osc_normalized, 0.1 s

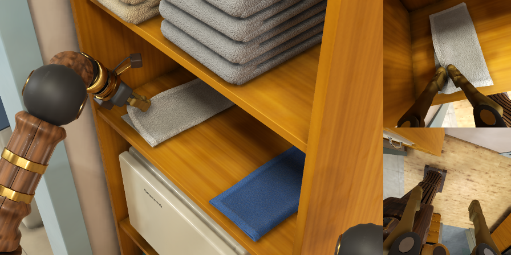R 388 -194 1402, 0 0 -100, 0 -100 0, 100. L 556 509 1290, 65 -1 -76, -2 -100 0, 3. Camera 27 -363 2137, 45 58 -68, 77 -63 -4

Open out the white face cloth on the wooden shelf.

[0.000, 0.000, 0.000, 0.000, 0.000, 0.000, -1.00, 0.005, -0.015, 0.016, 0.000, 0.000, 0.000, 1.00]
